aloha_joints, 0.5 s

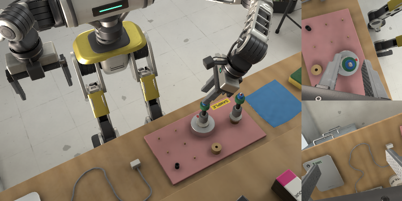R joints 129 55 -96 106 -61 108 -126, 368 -246 338, 0 0 -100, 0 100 0, 110. L joints 91 51 -84 90 -61 88 -72, 448 180 193, -19 -45 -87, -92 38 0, 35. Torso joints 380. Base. Camera 992 -152 970, -59 17 -79, 35 94 -6
[1.593, 0.885, -1.467, 1.574, -1.071, 1.536, -1.251, 0.32, 2.248, 0.968, -1.682, 1.854, -1.066, 1.885, -2.194, 1.00, 0.380, 0.000, 0.000, 0.000]

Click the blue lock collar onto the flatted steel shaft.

[1.712, 0.865, -1.404, 1.391, -1.015, 1.752, -1.303, 0.32, 2.248, 0.968, -1.682, 1.854, -1.066, 1.885, -2.194, 1.00, 0.380, 0.000, 0.000, 0.000]
